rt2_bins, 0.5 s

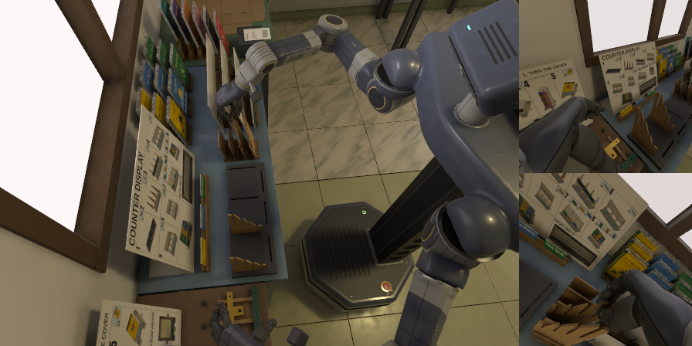R 528 -308 943, -6 1 -100, 100 -1 -6, 0, tips 15 39 124, 24 53 125, 6 53 125, -10 40 60, -20 38 56. L 534 300 1004, -13 -55 -83, -93 35 -9, 96, tips 15 12 123, 21 -106 124, 4 -106 125, -13 -107 122, -28 -104 102. Base. Camera 503 367 1750, -4 -49 -87, -99 11 -1

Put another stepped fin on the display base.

0 134 175 149 128 128 128 254 128 128 128 128 128 128 128 128 128 128 128 128 128 128 128 128 128 128 128 128 128 0 128 128 128 128 128 128 128 128 128 128 128 128 128 128 128 128 128 128
